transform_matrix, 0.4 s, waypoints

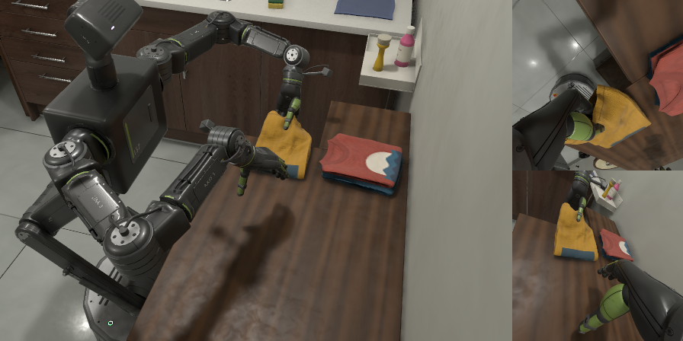R 423 -33 103, 0 0 -100, 57 82 0, 96, tips 15 -10 124, 21 103 125, 4 104 126, -13 105 121, -28 103 103. L 434 264 49, 0 -97 -26, 1 -26 97, 0, tips 12 -39 125, 20 -51 126, 4 -53 126, -12 -47 122, -28 -49 109. Base. Camera 627 -826 933, -19 69 -70, 96 26 1
right matrix: -0.823 0.568 0.002 0.423 0.568 0.823 -0.004 -0.033 -0.004 -0.002 -1.000 0.103; gripper: 0.096; thumb: 0.015 -0.010 0.124; index: 0.021 0.103 0.125; middle: 0.004 0.104 0.126; ring: -0.013 0.105 0.121; little: -0.028 0.103 0.103
left matrix: 1.000 0.012 0.003 0.434 0.006 -0.255 -0.967 0.264 -0.010 0.967 -0.255 0.049; gripper: 0.000; thumb: 0.012 -0.039 0.125; index: 0.020 -0.051 0.126; middle: 0.004 -0.053 0.126; ring: -0.012 -0.047 0.122; little: -0.028 -0.049 0.109
base: 0.000 0.000 0.000

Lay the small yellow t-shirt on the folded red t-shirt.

right matrix: -0.823 0.568 0.002 0.423 0.568 0.823 -0.004 -0.033 -0.004 -0.002 -1.000 0.107; thumb: 0.015 -0.009 0.124
left matrix: 1.000 0.009 -0.004 0.436 0.003 -0.616 -0.788 0.216 -0.009 0.788 -0.616 0.131; thumb: 0.017 -0.065 0.115; index: 0.020 -0.036 0.120; middle: 0.005 -0.045 0.123
